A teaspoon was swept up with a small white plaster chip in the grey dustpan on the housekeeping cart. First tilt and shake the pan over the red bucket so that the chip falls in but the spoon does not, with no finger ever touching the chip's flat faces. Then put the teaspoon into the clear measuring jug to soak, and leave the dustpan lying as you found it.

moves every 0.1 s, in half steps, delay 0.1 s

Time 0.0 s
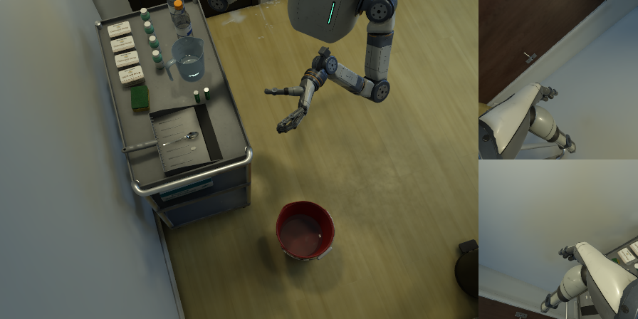C570 R463744481514498401402510486096t515488623i521606624m504606625r487607622l472604602e481811529 L526770391404498471471501596096t515512623i521394624m504394625r487393622l472396602e613817433

hold
Lm500502500
Li498500500m500519499r500511501l500502501
Li496500500m500544485r500542494l502524507
Li495500500m502554462r502563467l506554496
Lm502539457r503548448l507560467
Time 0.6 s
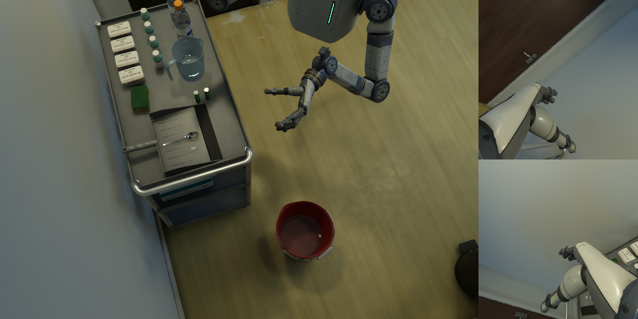C570 R463744481514498401402510486096t515488623i521606624m504606625r487607622l472604602e481811529 L526770391404498471471501596085t515512623i518395624m504430616r487426619l473413608e613817433

Li498500500m502515471l504536455
Ll501509467
Lm500501494l500499488
Rt500501500i500499500m500499500r500499500l500499500 Lt500499500i500501500m500500496r500500495l501499494
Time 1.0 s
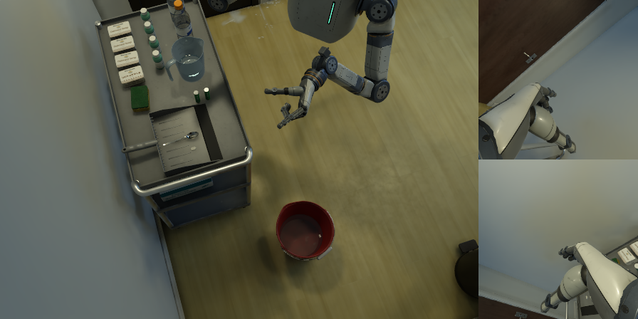C570 R463744481514498401402510486096t515488623i521606624m504606625r487607622l472604602e481811529 L526770391404498471471501596072t515512623i515395624m506456578r490460570l478462564e613817433

R493502493502500498500t500512501i500488501m500488500r500488500l500491505 L500494502494502499500t500495501i500504501m500500497
R486504481504502496500t500512501i500485501l500492504 L498484504486506498500t500492501i500506501
R476510464505504491500t500514500i500487500m500488500r500489500 L497468506472510497500t500492501i500509501
R466518447507506487500t500513500i500488500m500488500r500488500l501489503 L499456508459514495500t500493500
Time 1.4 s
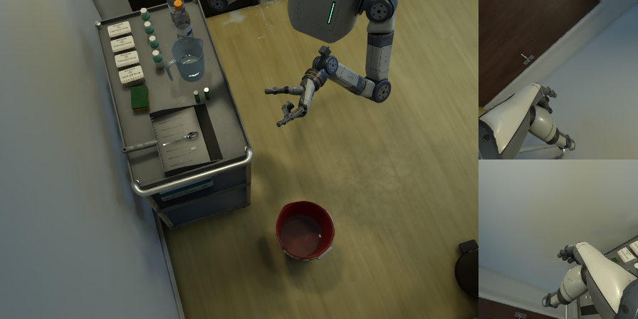C570 R461745478513500401402513487079t515499624i521592625m504595625r488595622l472595607e480810530 L525767391403497474474509596062t515505624i515401625m506456575r490460566l479461559e615816432

R456526434510508485500t500513500i500488500m500488500r500488500l500487502 L501448512449518490500t500495500i500506500
R449532423514510482500t500514500i500488500m500488500r500488500l500488500 L504444516438518487500t500495500i500505500e554454466
R449542423516512480500t500512500i500488500m500488500r500488500 L506450517434516485500t500494500i500505500e555454472
R451550425518514482500t500510500i500489500m500488500r500488500l500491499 L510460519434514483500t500494500i500506500e552456478
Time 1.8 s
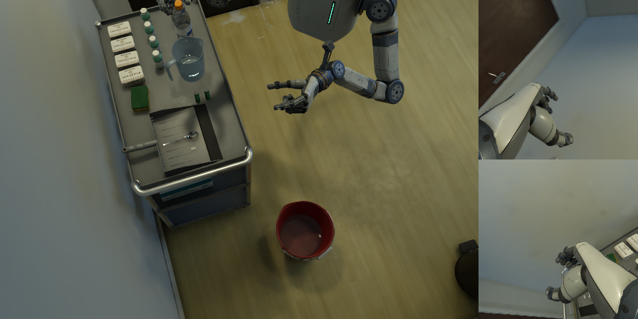C570 R451751463508507401404526494047t515516624i521577625m504580625r488580622l473579609e477806532 L525756395401498488488549586051t515498624i515409625m506456574r490460566l479461559e626807425

R453558427520516484500t500507500i500495500m500495500r500495500l500495500 L514470517432510482500t500495500i500506500e551456484
R456564431522516483500t500502500i500497500m500495500r500495500l500494500 L515482512433508477500t500495500i500505500e545458489
R458572434524518483500t500502500m500496500 L517494504433504473500t500495500i500505500e542460493
R463576442524520485500t500505499i500495499m500497499r500497500e473470479 L520504496435500473500t500495500i500505500e540462498
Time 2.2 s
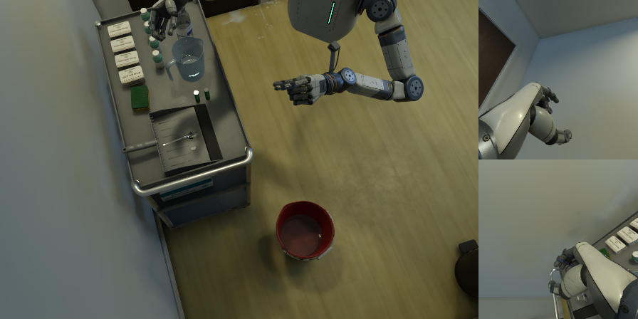C570 R440765447499522402408538509031t515524624i521569625m504570626r488571622l473572609e471799531 L528751399401510494506586551040t515491624i515416625m506456574r490460566l479461559e636797422

R468580447527522487500t500499500i500499500m500499500e478478468 L523516485436496469500t500496500i500505500
R473588453529524487500t500506499i500497500m500498500e483486456 L523526475438494465500t500496500i500505500
R477592460529526489500t500499500i500502500m500500501e490496449 L528534463441492460500t500496500i500505500
R482594466529528491500i500502500e492496451 L531544452447490456500t500496500i500505500
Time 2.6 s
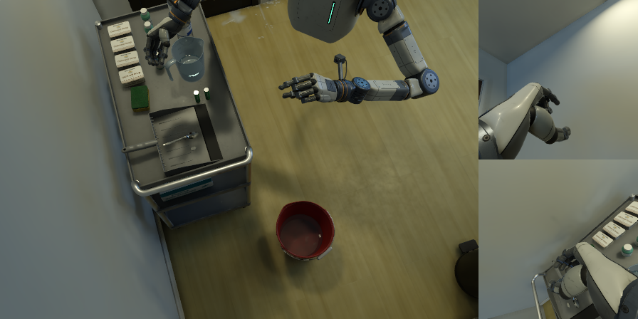C570 R433784436487542410415543532024t515528624i521565625m504567625r488569622l473571609e468796522 L533756394406529481529596506032t515486624i516423625m506456574r490460566l479461559e644788422

R487596473531530490500m500501500e489486455 L536550444450490453500t500496500i500505500
R494600481531532490500e491482453 L541556439454490451500t500496500i500504500
R501602488533534490500e496488448 L547558438462492448500t500496500i500504500
R509604495533534492500e501492441 L554558440468494447500t499496500i499504500
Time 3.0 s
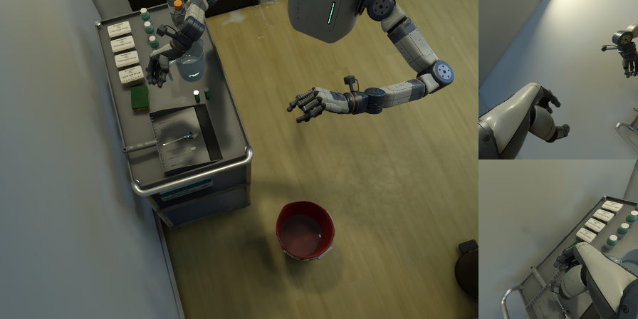C570 R430806431471562427429538560027t515526624i521568625m504568626r488569622l473570609e466793511 L542769381423550460562575476024t515481624i516428625m506456574r490460566l479461559e650778422

R516594500531532492500e506496443 L558556443474494451500t499496500i499504500
R521584504528532495500e510498443 L564556446478496450500t500496500i500505500
R521564504522526496500e509498453 L569556454484498447500t500496500i500505500
R517544504516518496500e506496465 L572554460488500447500t500496500i500505500e504476500
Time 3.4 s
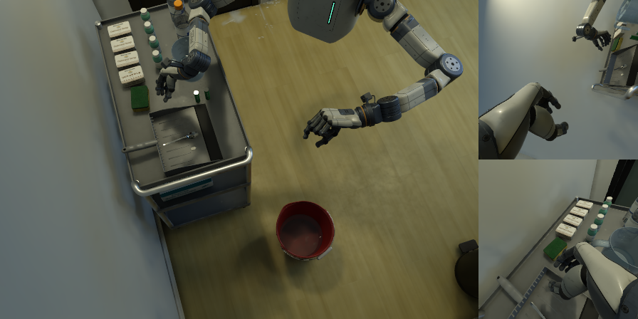C570 R433826432459577451448525582028t515526624i521568625m504568626r488569622l473570609e468793500 L556782368447566447585541467017t515476624i515434626m506456574r490460566l479461559e652773423

R508526503510510499500e504496479 L571546468491502453500t500496500i500505500
R502510502504504500500 L566536474493504458500t500496500i500506500
L554530482496504466500t500495500i501506500
L537520490497502476500t500495500i501505500
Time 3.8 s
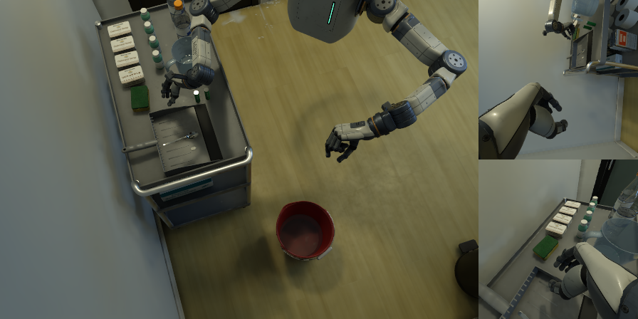C570 R434831433457580458455520587028t515526624i521568625m504568626r488569622l473570609e468792497 L573792361471577443593508464009t515472624i516440626m506456574r490460566l479461559e652769422

L521512494498502486500t500495500
Lt500495500
Lt500495500
Lt500498499i500503499
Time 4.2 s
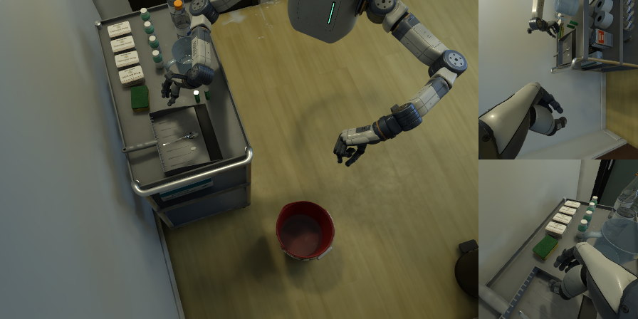C570 R434831433457580458454521587028t515526624i521568625m504568626r488569622l473570609e468792497 L577794360477579443593500463000t515465624i516444626m506456574r490460566l479461559e652769422

Lt501494498i501507498m500500498r500499498l500499499
Lt500499500i500499500m501500500r500499500l500499500
R500504500 Lm500500501r500500501l500500501
R496514500e498496502 Lm500500501
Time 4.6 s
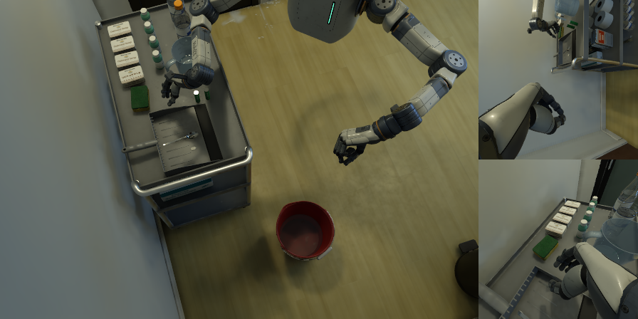C570 R434831433457580458454521587028t515526624i521568625m504568626r488569622l473570609e468792497 L577794360477579443593500463000t515462624i517446625m507456574r490459565l479460559e652769422

R490528501e496492502
R482542502e494490503
R482552502498500500500e496492500
R486546504e498494498
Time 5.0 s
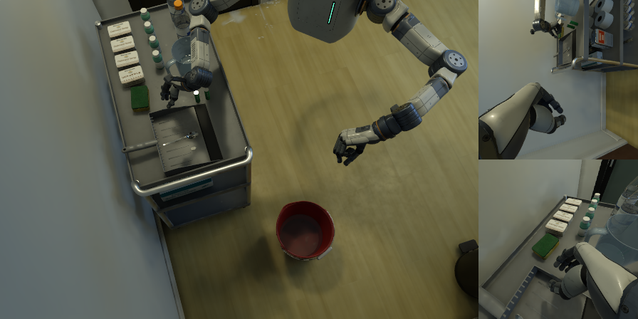C570 R431839434457580458454521587028t515526624i521568625m504568626r488569622l473570609e468791497 L577795360477579443593500463000t515463624i516444625m506456574r490460566l479461560e652769422

R492538503e500496496
R496534500e501498494
R498534500500500502500e503504494
R500532500
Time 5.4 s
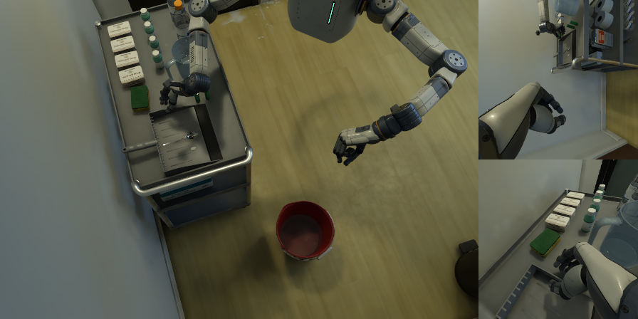C570 R430847434457580458454521586028t515526624i521568625m504568626r488569622l473570609e468790496 L577794360477579443593500463000t515463624i516444625m506456574r490460566l479461560e652769422

R502526500
R500514500
hold
R500500500
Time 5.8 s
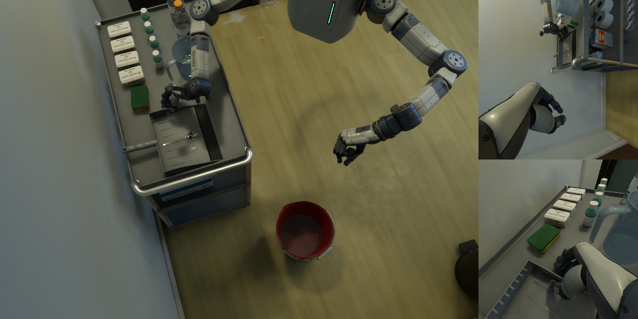C570 R430852434456580458454521587028t515526624i521568625m504568626r488569622l473570609e469792495 L577794360477579443593500463000t515463624i516444625m506456574r490460566l479461560e652769422

hold
Rt500504501i500495500m500495500r500495500l500495500
hold
Rt500504500i500495500m500494500r500494500l500495500
Rt500505500i500495500m500494500r500494500l500495500
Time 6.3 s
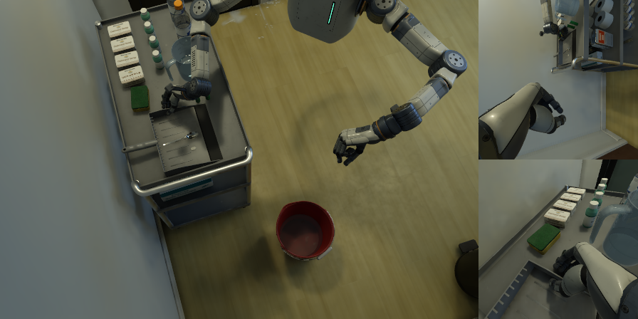C570 R430852434456579458454521587019t515529625i521563625m504563626r488563622l473565609e469792495 L577794360477579443593500463000t515463624i516444625m506456574r490460566l479461560e652769422

Rt500505500i500495500m500494500r500494500l500496500
Rt500505500i500495500m500494500r500494500l500496500
Rt500505500i500495500m500494500r500494500l500496500
Rt500505500i500495500m500494500r500494500l500496500
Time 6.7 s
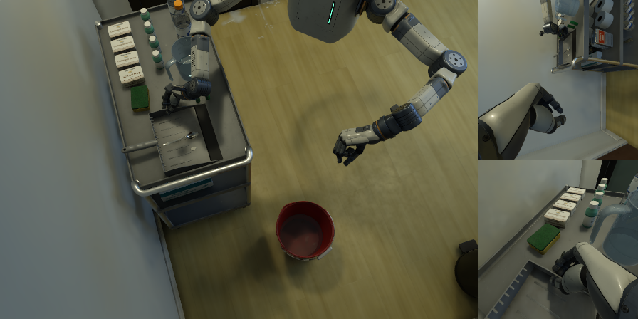C570 R430852434456579458454521587006t515535625i521557626m504555626r487556622l472560609e469792495 L577794360477579443593500463000t515463624i516444625m506456574r490460566l479461560e652769422

Rt500501500i500494500m500495500l500496500
Rt500505498i500498499m500499499r500495499l500492500
Rt502518493i499493496m500496497
Rt503530486i499488493m501493495
